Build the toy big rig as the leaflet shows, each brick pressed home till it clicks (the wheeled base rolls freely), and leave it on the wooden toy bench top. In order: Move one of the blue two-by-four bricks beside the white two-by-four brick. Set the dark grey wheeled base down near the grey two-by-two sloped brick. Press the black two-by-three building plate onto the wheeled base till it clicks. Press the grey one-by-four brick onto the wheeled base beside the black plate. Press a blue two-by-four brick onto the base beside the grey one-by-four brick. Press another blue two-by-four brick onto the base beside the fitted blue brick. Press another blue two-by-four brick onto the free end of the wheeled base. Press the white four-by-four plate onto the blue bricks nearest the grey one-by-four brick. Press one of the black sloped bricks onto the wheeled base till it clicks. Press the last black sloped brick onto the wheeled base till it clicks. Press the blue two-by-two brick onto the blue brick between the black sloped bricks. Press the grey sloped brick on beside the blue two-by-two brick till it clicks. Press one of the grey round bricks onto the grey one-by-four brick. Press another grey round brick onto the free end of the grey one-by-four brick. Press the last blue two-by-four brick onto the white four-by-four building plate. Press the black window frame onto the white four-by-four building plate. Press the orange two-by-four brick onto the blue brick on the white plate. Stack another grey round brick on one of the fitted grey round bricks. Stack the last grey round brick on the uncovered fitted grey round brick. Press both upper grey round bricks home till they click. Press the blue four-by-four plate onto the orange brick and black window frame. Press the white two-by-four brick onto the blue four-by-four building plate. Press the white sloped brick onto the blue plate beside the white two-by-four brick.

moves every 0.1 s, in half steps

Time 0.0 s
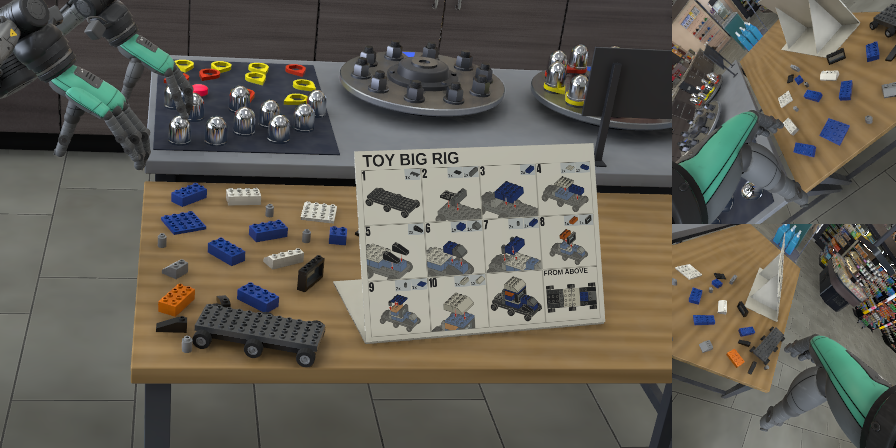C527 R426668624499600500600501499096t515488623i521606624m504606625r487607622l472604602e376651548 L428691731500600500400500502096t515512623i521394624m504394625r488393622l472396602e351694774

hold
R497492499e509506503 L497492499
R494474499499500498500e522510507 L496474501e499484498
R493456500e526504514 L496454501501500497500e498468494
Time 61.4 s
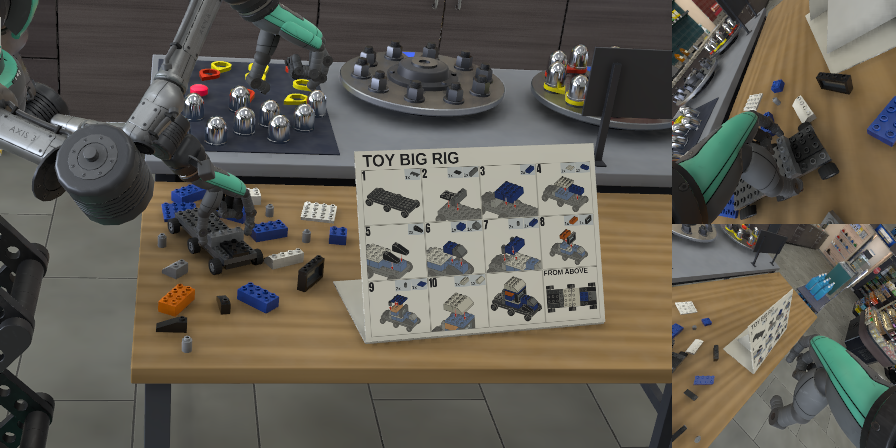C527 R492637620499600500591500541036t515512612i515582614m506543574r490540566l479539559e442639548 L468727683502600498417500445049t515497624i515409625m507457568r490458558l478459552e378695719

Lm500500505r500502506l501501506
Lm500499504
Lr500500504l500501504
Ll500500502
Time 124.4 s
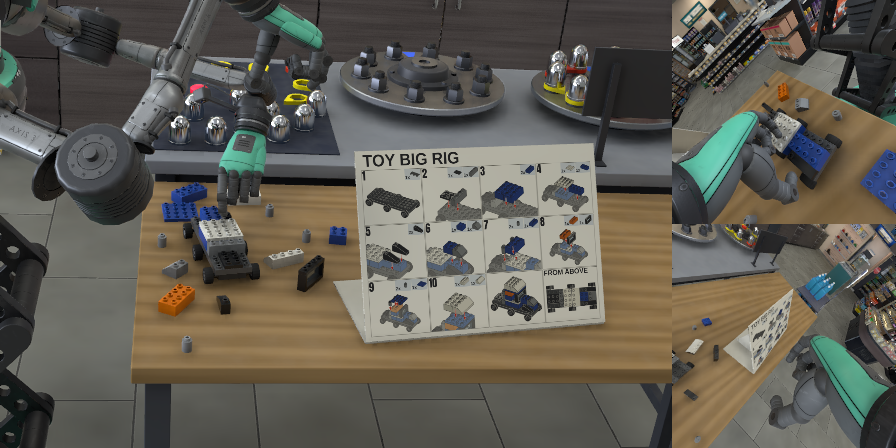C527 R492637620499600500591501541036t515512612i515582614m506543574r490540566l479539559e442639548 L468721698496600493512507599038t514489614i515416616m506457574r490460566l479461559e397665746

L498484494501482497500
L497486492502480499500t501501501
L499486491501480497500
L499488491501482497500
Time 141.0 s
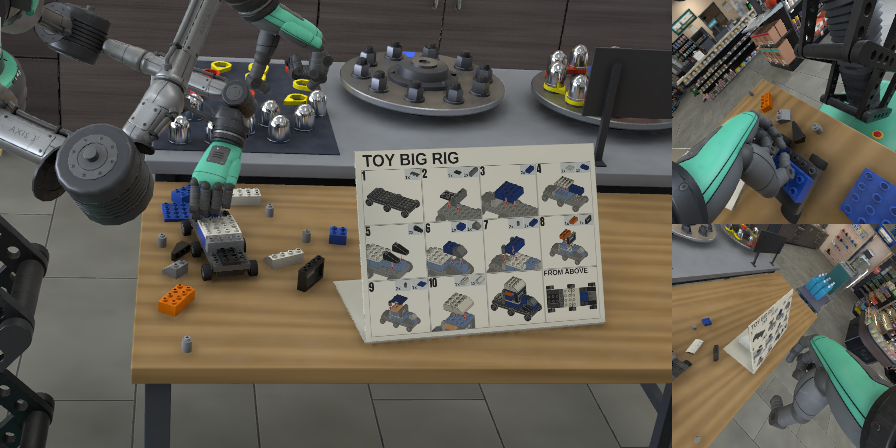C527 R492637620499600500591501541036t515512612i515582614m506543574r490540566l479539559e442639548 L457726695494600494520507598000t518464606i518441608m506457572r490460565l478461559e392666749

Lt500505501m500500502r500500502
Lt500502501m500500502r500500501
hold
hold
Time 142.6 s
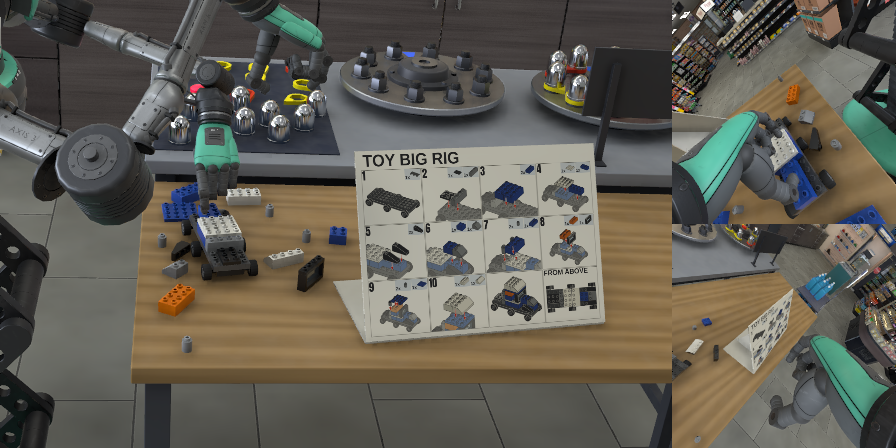C527 R492637620499600500591501541036t515512612i515582614m506543574r490540566l479539559e442639548 L457718693499600494482506598040t515491615i515416617m506457574r490460566l478461560e382660755

L501492494501476497500
L501494494501476497500
L502496496501476497500
L501496497502478499500
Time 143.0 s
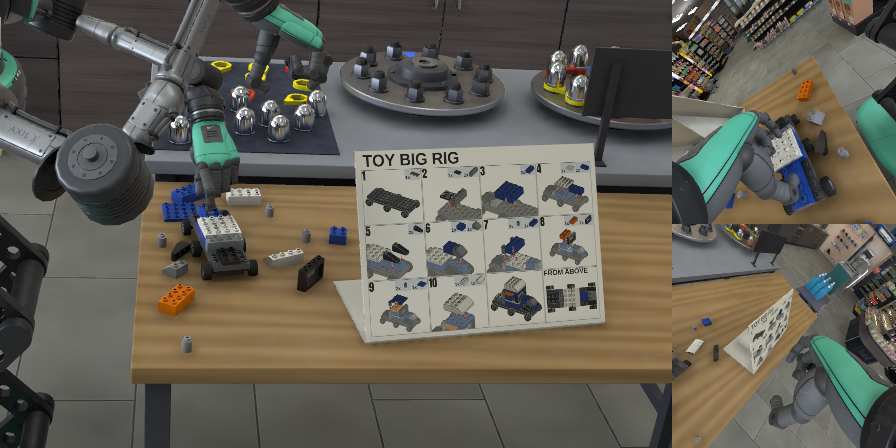C527 R492637620499600500591501541036t515512612i515582614m506543574r490540566l479539559e442639548 L458716692502600495465506594040t515491615i515416617m506457574r490460566l478461560e379658757

L499498498500482500500
L499500498499486498500
hold
hold
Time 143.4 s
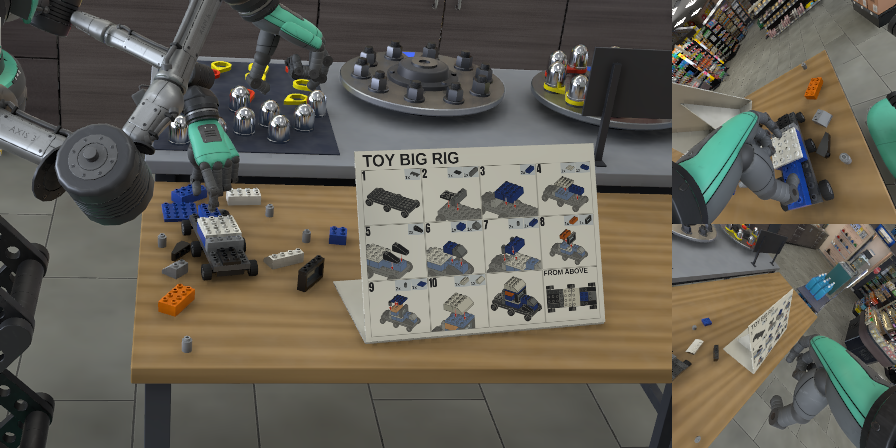C527 R492637620499600500591501541036t515512612i515582614m506543574r490540566l479539559e442639548 L458716692503600495456506589040t515491615i515416617m506457574r490460566l478461560e377656758

hold
Li500499501
Lt500505504i499494505
Lt501512508i499486508
Lt497517507i500483506
Lt499516504i501487502
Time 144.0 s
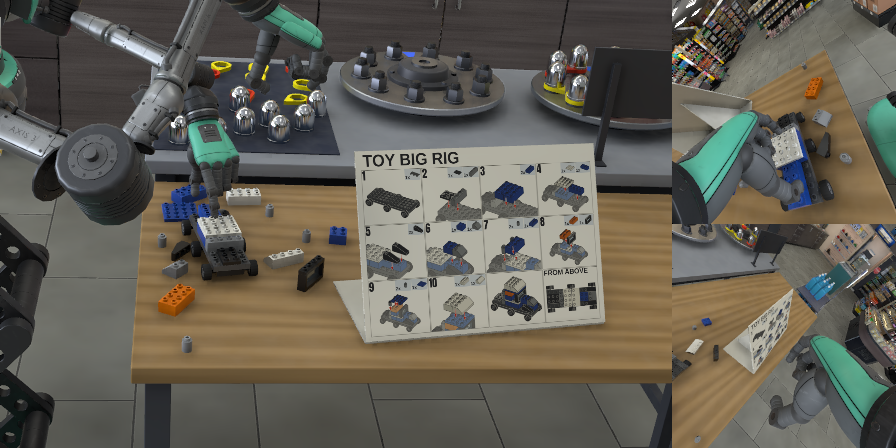C527 R492637620499600500591501541036t515512612i515582614m506543574r490540566l479539559e442639548 L458716692503600495456506590058t515502623i514401624m506457574r490460566l478461560e377656758

Lt503510500i501493499
Lt502505499
L500500500
hold
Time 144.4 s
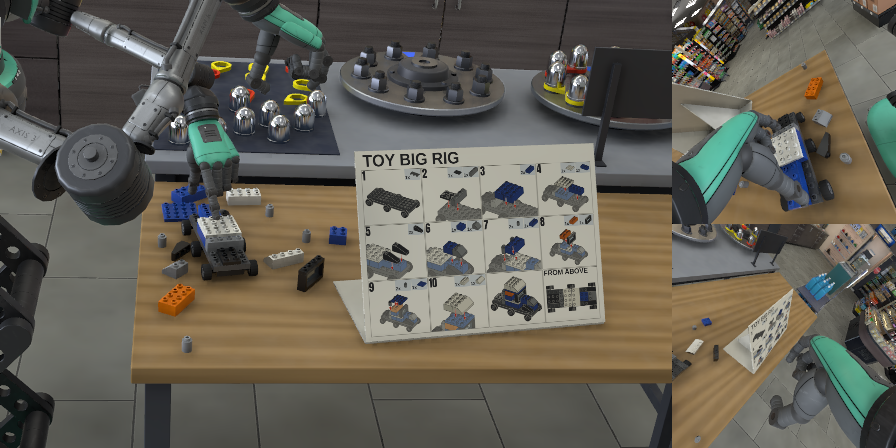C527 R492637620499600500591501541036t515512612i515582614m506543574r490540566l479539559e442639548 L458716692503600495456506590072t516513622i515395623m506457574r490460566l478461560e377656758

hold
hold
L496498498501504497500t499494502i500506502
L491496497497510492500t499489502i500514502
L483496497496518486500t500485502i500518502
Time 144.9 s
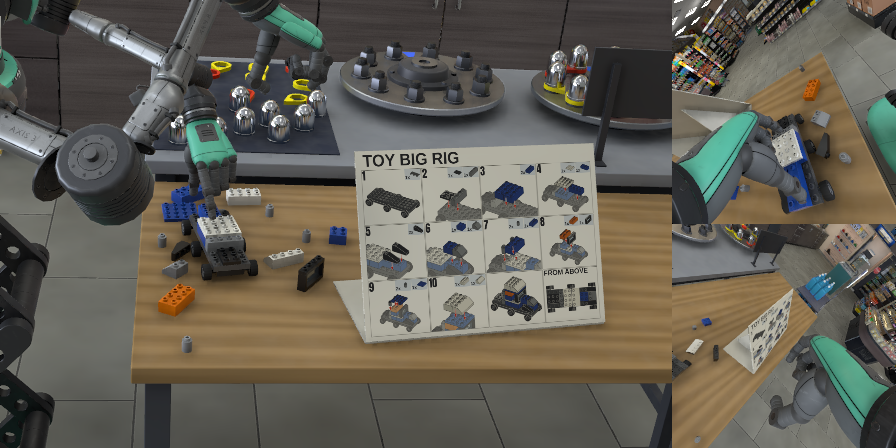C527 R492637619499600500591501541036t515512612i515582614m506543574r490540566l479539559e442639548 L457716691507600493461509592061t515506624i515404625m506457574r490460566l478461560e376656759

L478498496493524483500
L474502493493528478500i500510500
L473506492494530477500i500504500
L476510492496530476500t500499498i500503500
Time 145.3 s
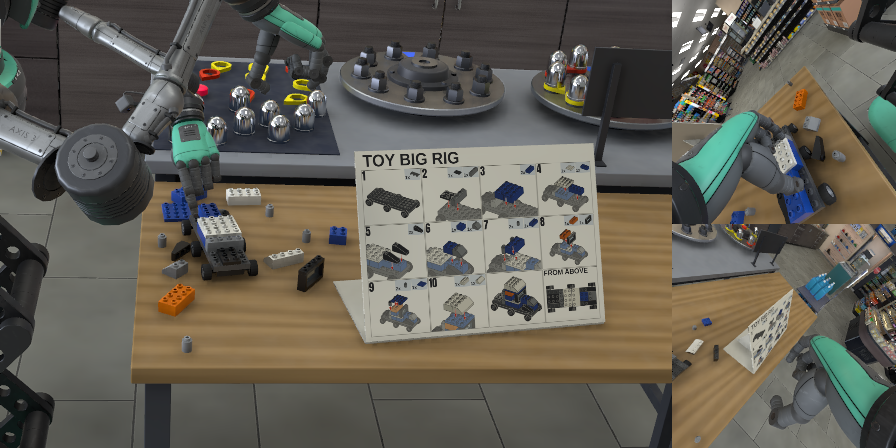C527 R492637620499600500591501541036t515512612i515582614m506543574r490540566l479539559e442639548 L452716690520597487482516597045t515496625i515416626m506457574r490460566l478461560e372654760

L476512492496528476500t500494499i500501500
L476512492498528475500t499500500i500504500m500500499r500500499l501500499
L477514494498528475500t500501500i500501500m500500501r501500500l501500500
L477516494498528472500t500497500r500500501
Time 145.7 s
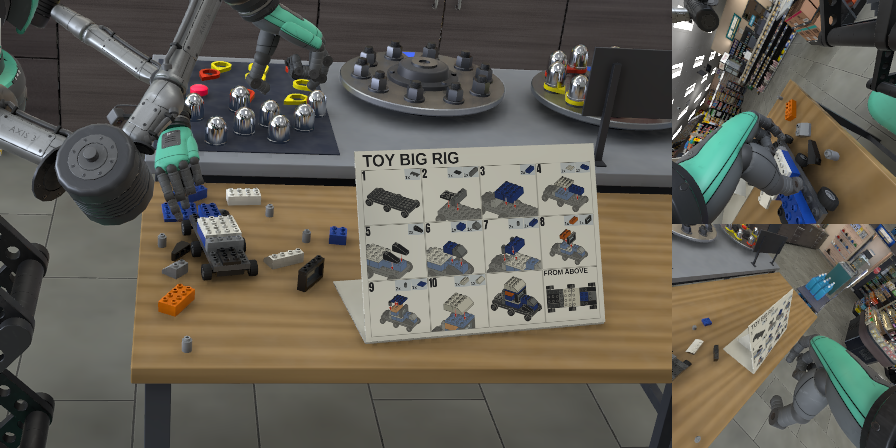C527 R492637620499600500591501541036t515512612i515582614m506543574r490540566l479539559e442639548 L448719688535592480505519598043t515495625i515418626m506457574r490460566l479461559e368653761

L478518496501528473500t500496500i500502500m500500499r500500499
L479518494503528472500t500501500i500499500m500499500r499500500
L482520495503526472500t500498500e493498500
L483522497503526472500t500497500i500502500m500500499l500500499
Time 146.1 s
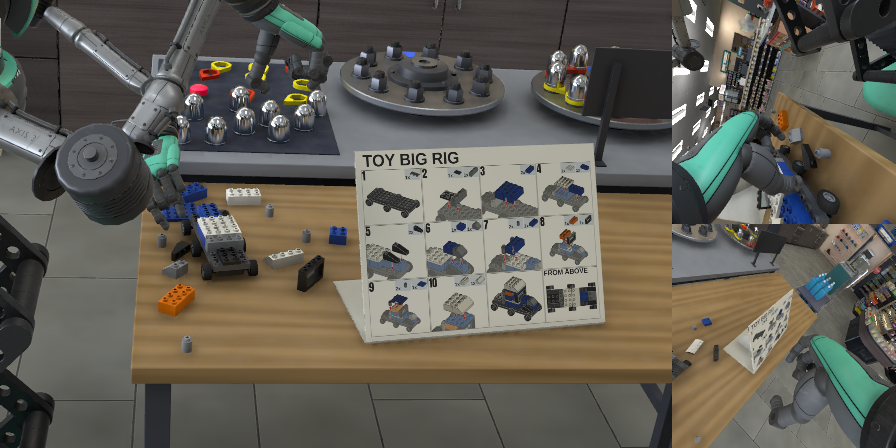C527 R492637620499600500591501541036t515512612i515582614m506543574r490540566l479539559e442639548 L444723687548584474528514595041t515492625i515417626m506456574r490460566l479461560e365653761

L485522496506524472500t500500499i500499500m500501500l500501500
L485524496506524472500t500501500i500501500
L489522498505522475500t500499500i500498500m500500501
L493518500504516481500t500498500
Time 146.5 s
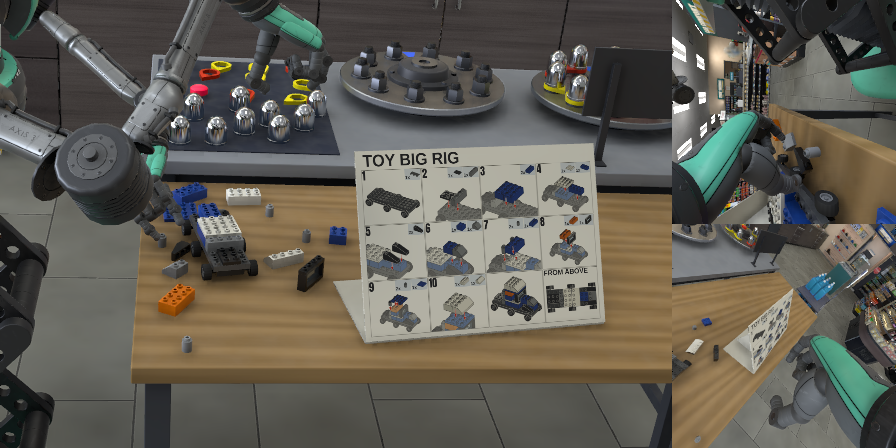C527 R492637620499600500591501541036t515512612i515582614m506543574r490540566l479539559e442639548 L442727686558575468544503590039t515491625i515418626m506457574r490460566l479462560e364654760

L497512499504510485500l500499500
hold
hold
hold
L503504498l501500500
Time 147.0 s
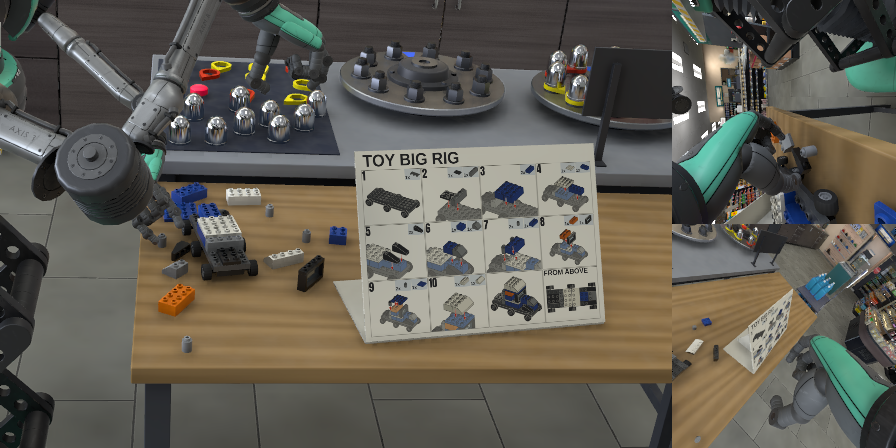C527 R492637620499600500591501541036t515512612i515582614m506543574r490540566l479539559e442639548 L442728686561572468547500588038t515489624i515417626m506456574r490460566l478461560e363655760

L508510494
L512514492499500498500
L513516491
L515518490
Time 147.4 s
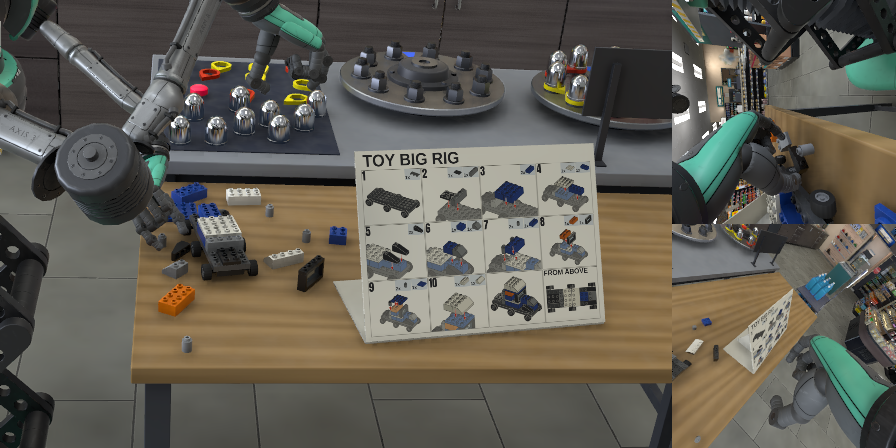C527 R492637620499600500591501541036t515512612i515582614m506543574r490540566l479539559e442639548 L444731684561572467547500588038t515489624i515417626m506456574r490460566l479461560e364659758

L518520491502500499500
L517520489
L515518490
L508510494
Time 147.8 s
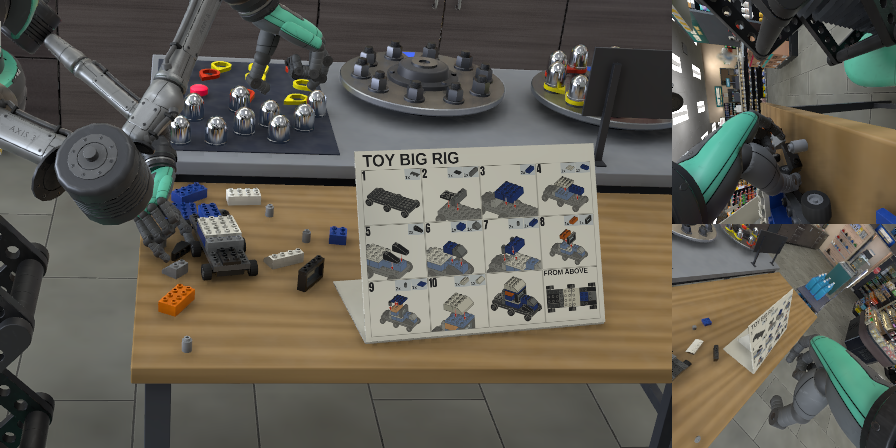C527 R492637620499600500591501541036t515512612i515582614m506543574r490540566l479539559e442639548 L448735682562572468547499588038t515489624i515417626m506456574r490460566l479461560e367664756

L503502498
L500500500
Lt500498500i500502500
Lt500495500i500504500
hold
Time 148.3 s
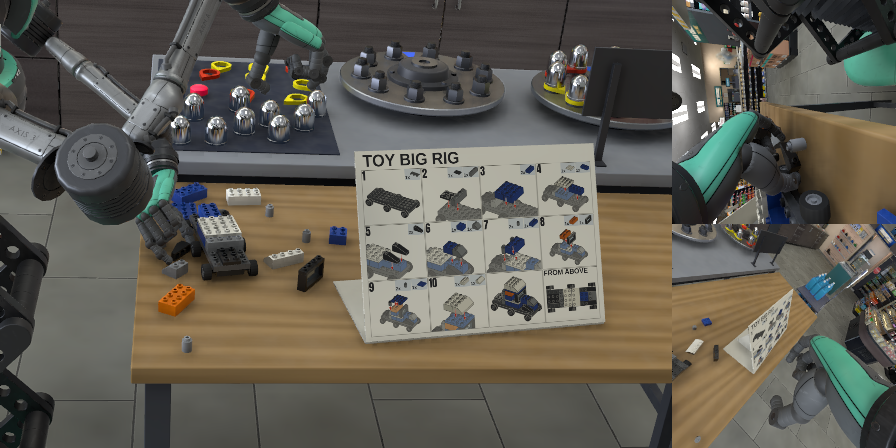C527 R492637620499600500591501541036t515512612i515582614m506543574r490540566l479539559e442639548 L448736682562572468547499588034t515487624i515419626m506456574r490460566l479461560e367665755

Lt500496500i500505500
Lt500496500i500505500
Li500505500
Lt500496500i500506500
Li501505499
Lt501489499i501512498m500500497r500500498l500500498
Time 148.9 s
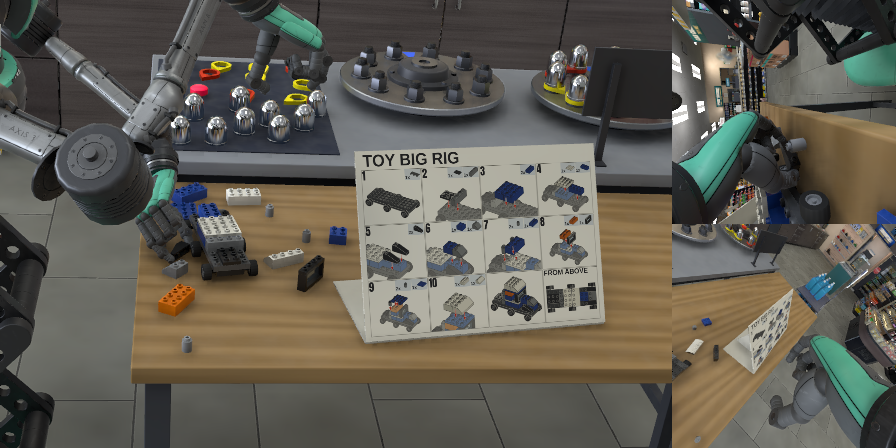C527 R492637620499600500591501541036t515512612i515582614m506543574r490540566l479539559e442639548 L448736682562572468547499588029t514484625i515424626m506457574r490460566l479461560e367665755

Lt502481497i502518496r501500497
Lt502479496i502519496m500500497l501500497
Lt502477495i502520495m500500497r500500497
Li503521495m500500497r500500497l501499498
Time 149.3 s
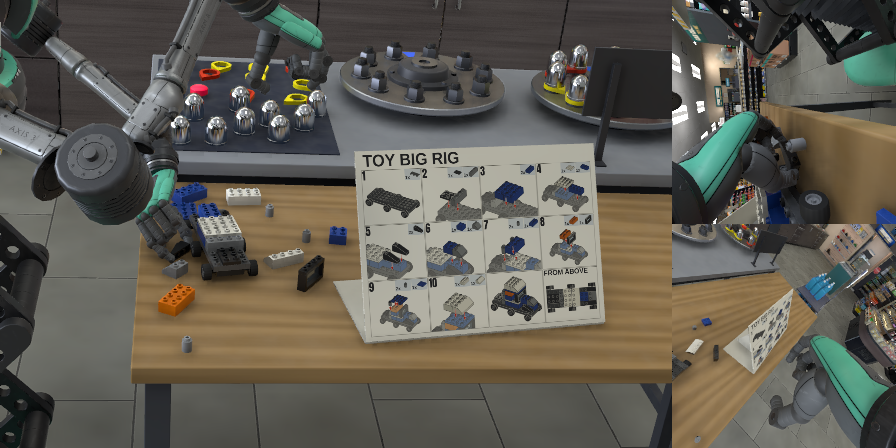C527 R492637620499600500591501541036t515512612i515582614m506543574r490540566l479539559e442639548 L448736682562572468547499588027t514482624i515426625m506456571r490460563l479461557e367665755

Lm500500497l500500498
Lt502479495m500500497r500500497l500500498
L500496500m500500497l500500498
L492482498
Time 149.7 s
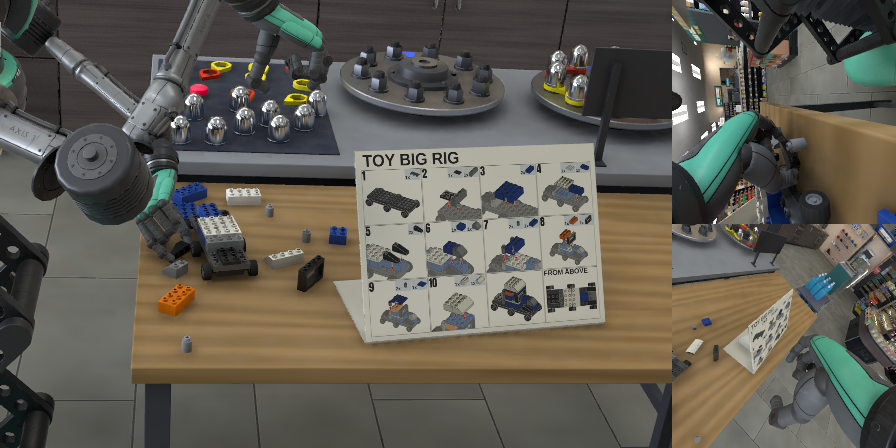C527 R492637620499600500591501541036t515512612i515582614m506543574r490540566l479539559e442639548 L448736682562572468547499588026t515482624i515425625m506456567r490460560l479460554e367665755

L488464493499500503500m500500497r500499497l500499498
L497454481500498514500
L509454467502494525500
L518462454503492534500t502479496m500499498r500499499l500499499
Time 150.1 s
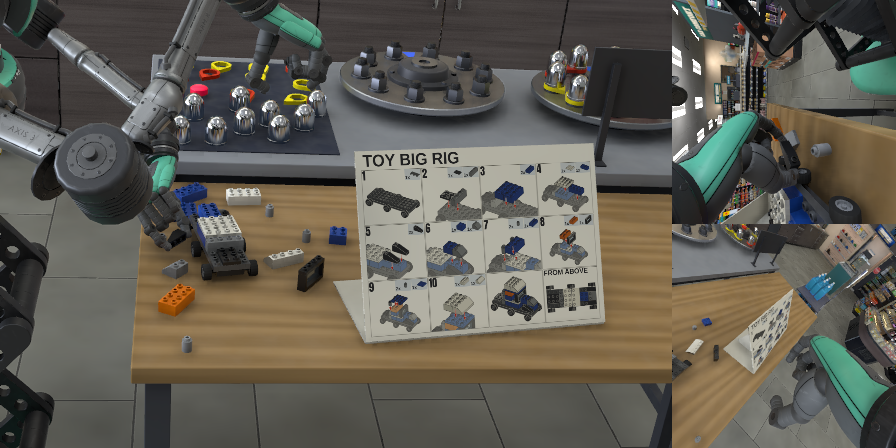C527 R492637620500600500591500541036t515512612i515582614m506543574r490540566l479539559e442639548 L447728678555577469545503589026t515482624i516425625m506456564r490459557l478459552e369662757

L522470447506492537500
L526476442506490537500e569530470
L526482442506490537500r499499499l500499499
L525488440507488539500
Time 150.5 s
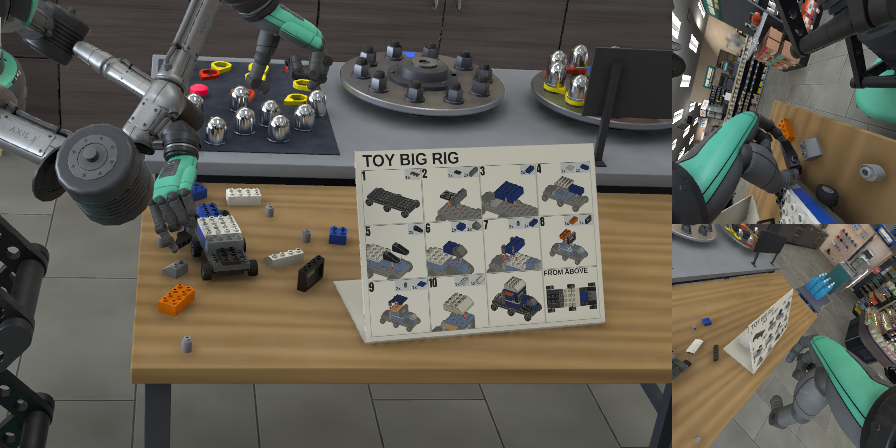C527 R492637620499600500591501541036t515512612i515582614m506543574r490540566l479539559e442639548 L452723667535590475537511592027t515482624i516426625m506455563r490458556l478458551e383668751

L524490438507488539500
L525494437507488536500
L527498439509488535500
L525502440512488535500
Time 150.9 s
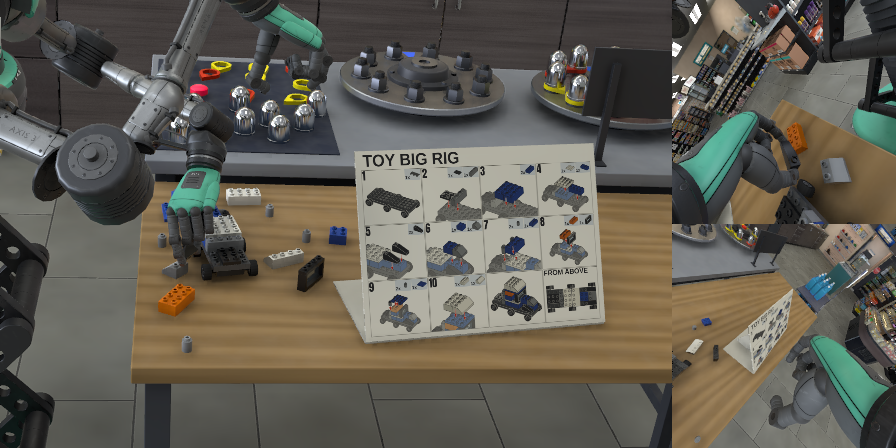C527 R492637620500600500591500541036t515512612i515582614m506543574r490540566l479539559e442639548 L456722654511598482526515595027t515482624i516426625m506455563r490458556l478458551e398674739

L525504440512488535500
L525506440512488535500
L525510440512488535500
L525512440512488533500
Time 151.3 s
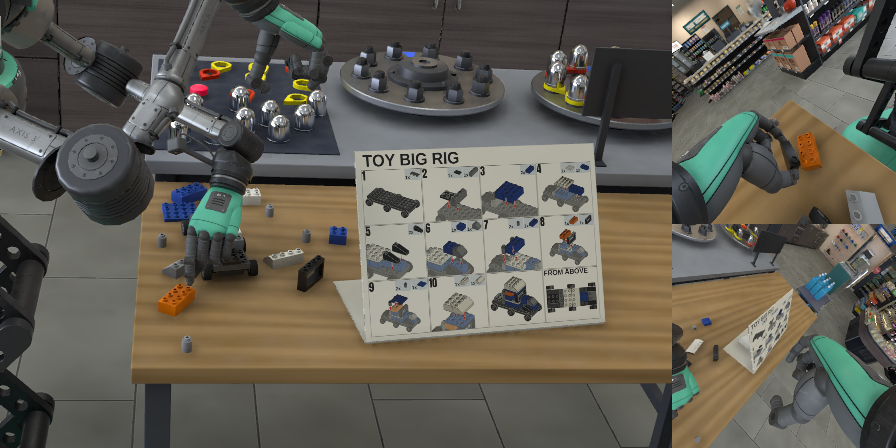C527 R492637620499600500591501541036t515512612i515582614m506543574r490540566l479539559e442639548 L461724642485598490514512598027t515482624i516426625m506455563r490458556l478458551e411675724

L524516443514488532500
L524522446514488532500
L521526452514490529500
L515524466512492521500
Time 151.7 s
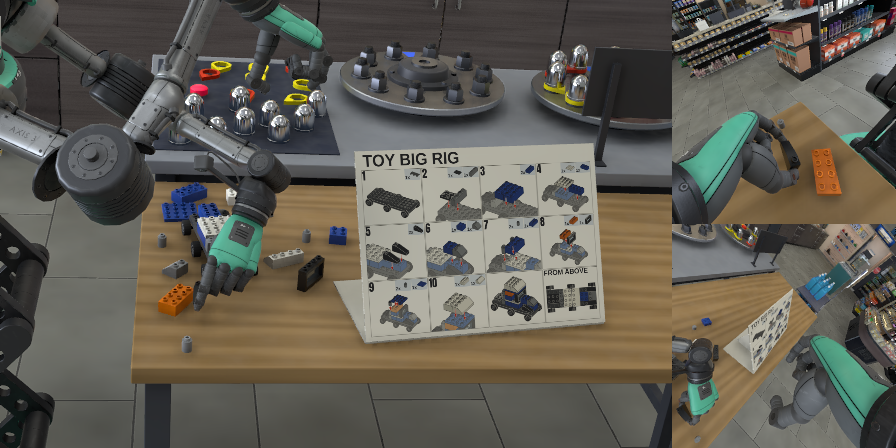C527 R492637619499600500591501541036t515512612i515582614m506543574r490540566l479539559e442639548 L465728631463593497504505600027t515482624i516426625m506455563r490458556l478458551e421673705

L510518479507494514500
L504512492
L502504499501498502500t503479495i502521495r500499500
hold
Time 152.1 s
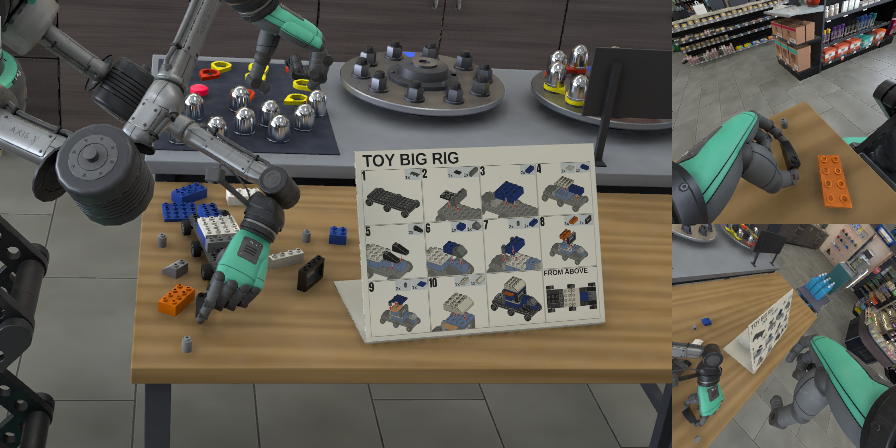C527 R492637619499600500591500541036t515512612i515582614m506543574r490540566l479539559e442639548 L466731628456590499501502600027t515482624i515426625m506455563r490458556l478458551e423672698

hold
L500506500
L500512500
L500516500
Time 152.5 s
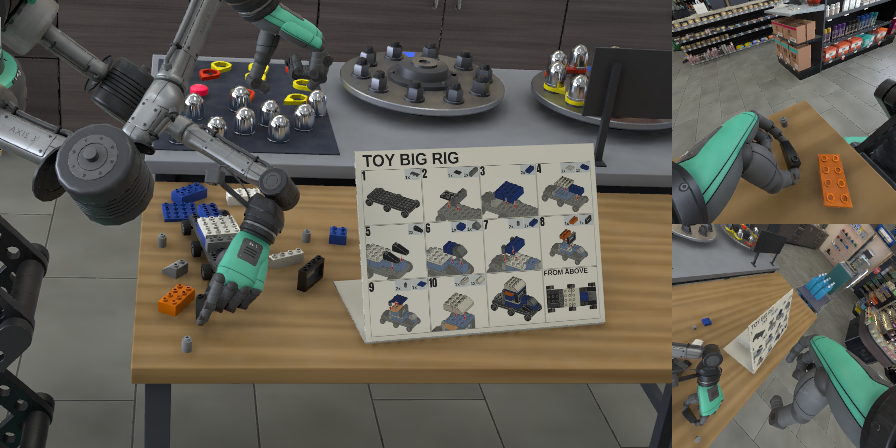C527 R492637619499600500591501541036t515512612i515582614m506543574r490540566l479539559e442639548 L466732628456590499501502600027t516482624i515426625m506455563r490457556l478458551e423673698

L500518500
L499516498
L499512498t501484497i502516497
L500508500t500495499i500505499
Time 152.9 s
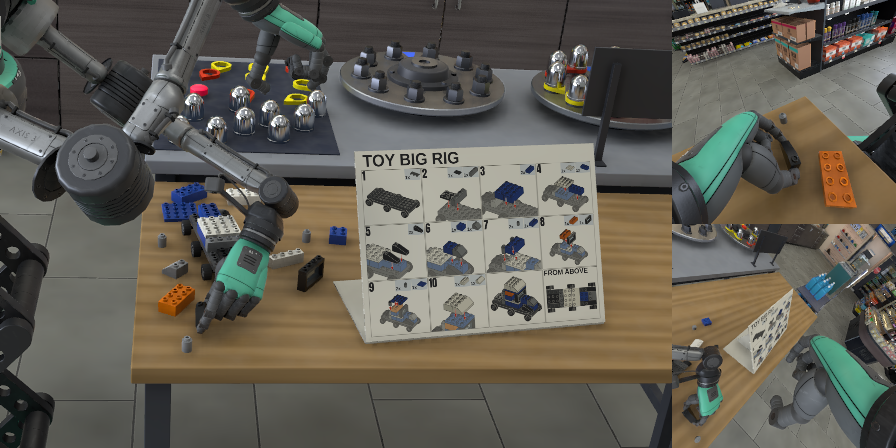C527 R492637619499600500591501541036t515512612i515582614m506543574r490540566l479539559e442639548 L466736628456590499501502600027t516482624i515425625m506455563r490457556l478458551e423673696

Lt500501500i500499500
Lt499501500i500499500
Lt499502500i500498500
Lt499502500i500498500
Lt499506500i500494500m500500502r500501501l500501501
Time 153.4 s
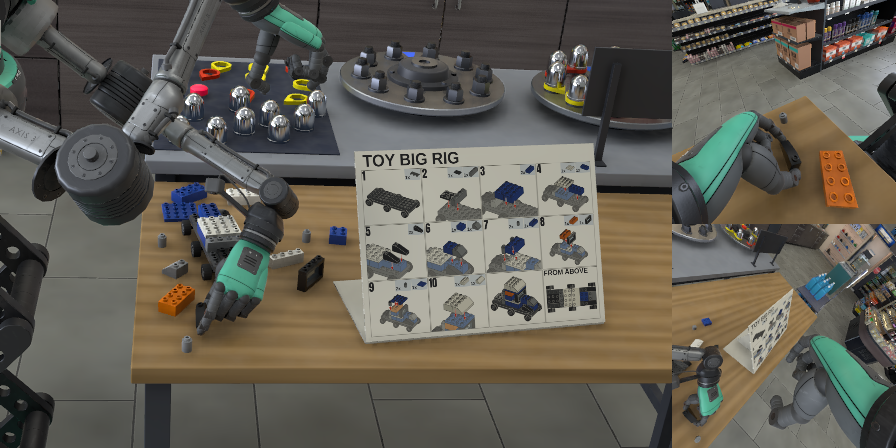C527 R492637619499600500591501541036t515512612i515582614m506543574r490540566l479539559e442639548 L466736628456590498501502600030t517484624i515423625m506455563r490457556l478458551e423673695

Lt498510500i500490500m500501506r500501502l501502504
Lt498511500i500489500r500502506l500501503
Lt497510500i500491500m500500506r500501504l501502505
Lt497508500i500497500m500500506r500503504l500500503
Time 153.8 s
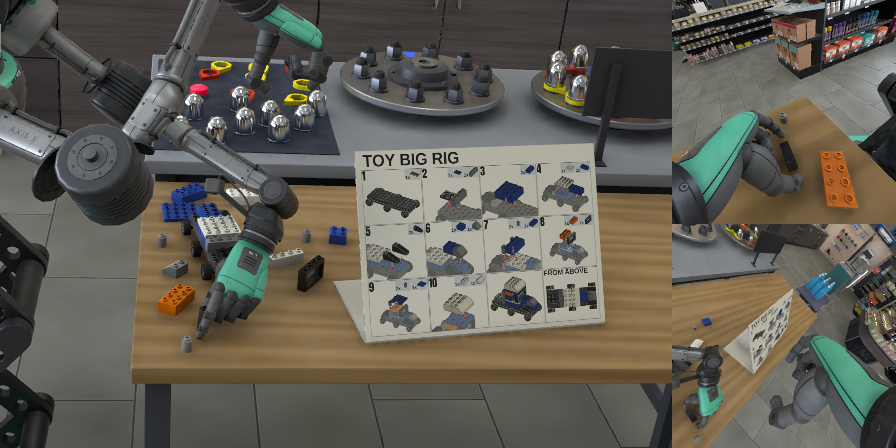C527 R492637619499600500591500541036t515512612i515582614m506543574r490540566l479539559e442639548 L466736628456590499501502600043t517492624i515411625m506456569r490459561l478460555e423673695

Lt496506500i500502500m500500505r500502503l500500503
L499500503i500504500r500501503l500500502
L505490504t496503500m500500502
L512476504
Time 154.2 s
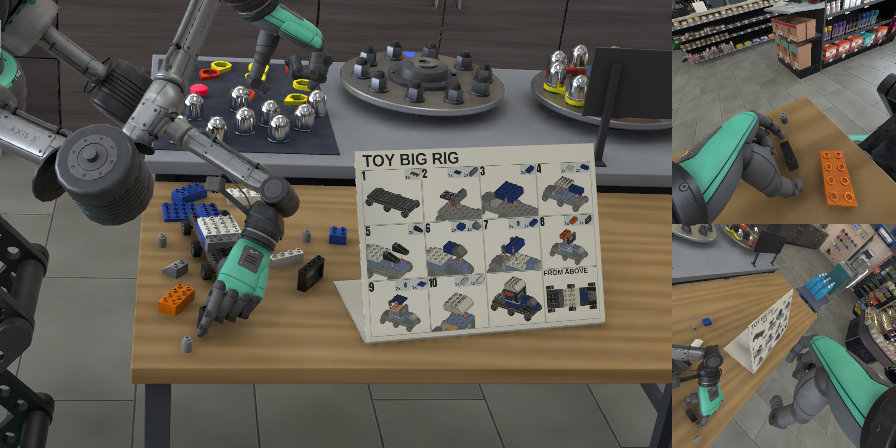C527 R492637620499600500591501541036t515512612i515582614m506543574r490540566l479539559e442639548 L467734628456590499501502600046t513496624i515415625m506456574r490461564l478460558e423673696

L520460501t500497500r500499502l501500501e517476501
L523452499t502495500
L520456501
L514468500l500501501
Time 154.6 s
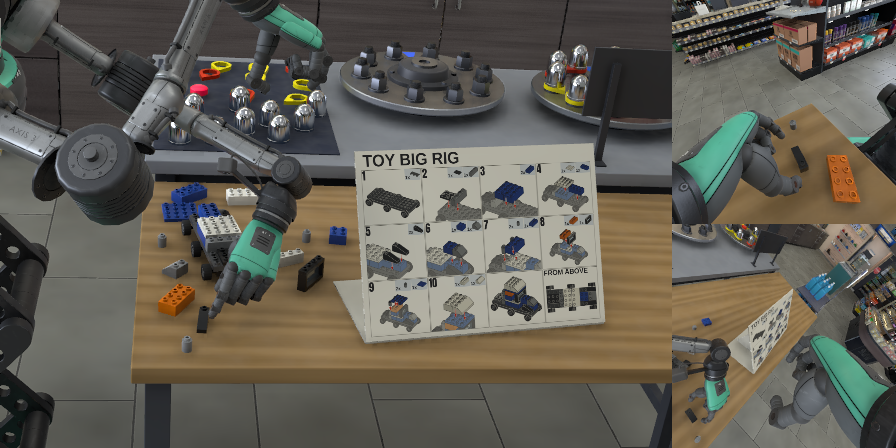C527 R492637619499600500591501541036t515512612i515582614m506543574r490540566l479539559e442639548 L471726628456590499501502600042t515492624i515415625m506456574r490460566l479460559e426668696

L510482501
hold
hold
L497500499
hold
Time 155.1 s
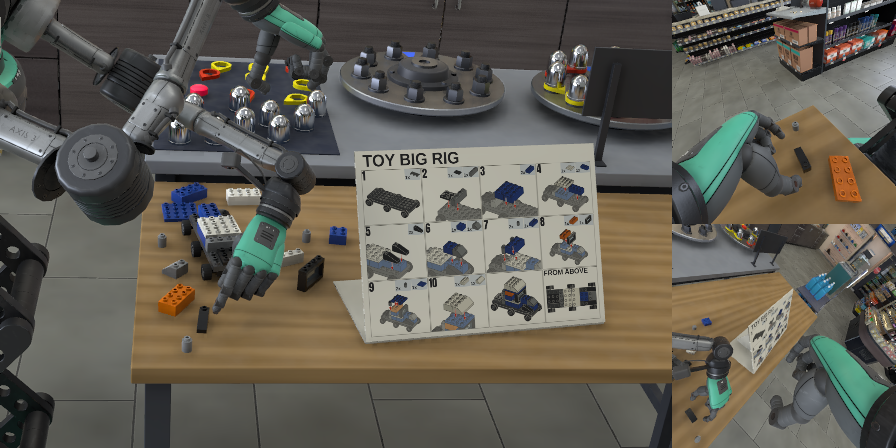C527 R492637619499600500591501541036t515512612i515582614m506543574r490540566l479539559e442639548 L472724628456590499501502600041t515492624i515415625m506456574r490460566l478461560e427667695

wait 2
Lt500502501i500497501
Lt500508501i499490501
Lt500515500i500484499
Lt500517498i500484497
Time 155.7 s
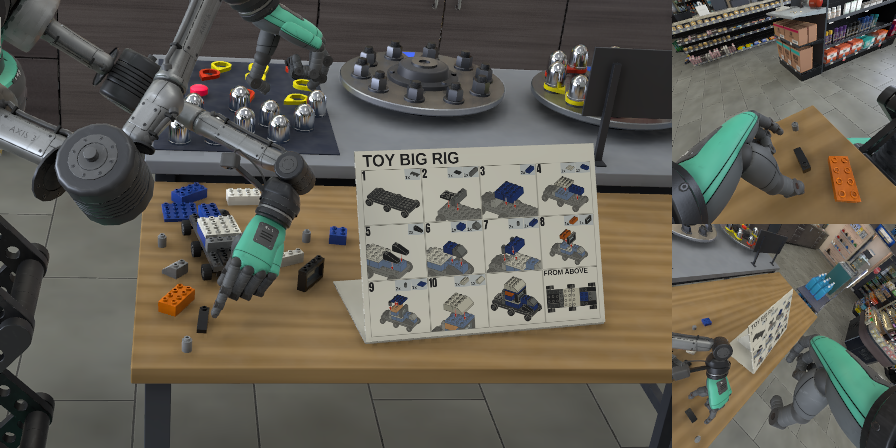C527 R492637619499600500591501541036t515512612i515582614m506543574r490540566l479539559e442639548 L472724628456590499501502600058t515503625i515403626m506456574r490460566l478461560e427667695

Lt500513498
Li500494499
hold
hold
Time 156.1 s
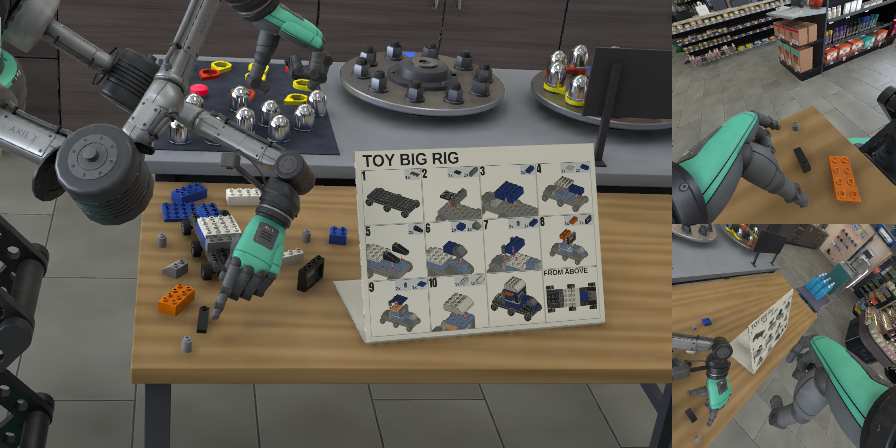C527 R492637619499600500591501541036t515512612i515582614m506543574r490540566l479539559e442639548 L472724628456590499501502600072t515512623i515394623m506456574r490460566l478461560e427667695

hold
hold
L500498500504494499500t500497501i500509502
L498498501508488497500t500491502i500514502
L497498502511478495500t500489501i500516498
